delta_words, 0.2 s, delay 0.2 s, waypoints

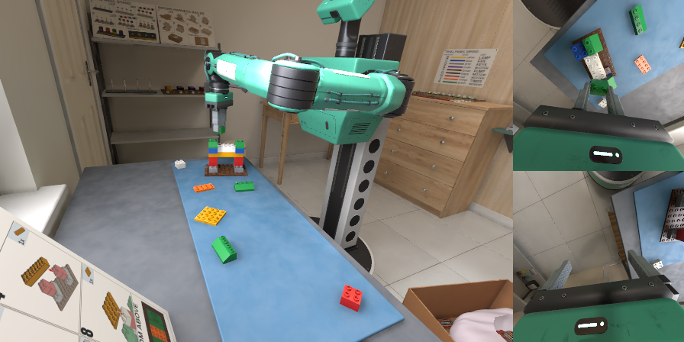R -176 209 1137, -1 100 1, 24 1 -97, 110. L -119 223 873, 0 100 -1, -40 -1 -92, 30. Base. Camera 401, 3 40 91, 100 -6 0

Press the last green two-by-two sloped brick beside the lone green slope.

R right 0 tipaway 0 L right 43 down 2 away 18 cw 35 tipright 1 close 12 B501500499
